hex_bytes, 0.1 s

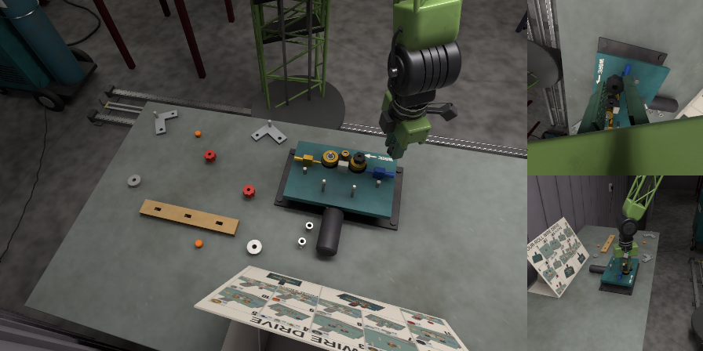R 228 668 473, 1 100 0, 19 0 -98, 26. Base. Camera 1648, -8 84 54, 100 10 0

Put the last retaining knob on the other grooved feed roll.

76E7978008027F8644DA8800800800
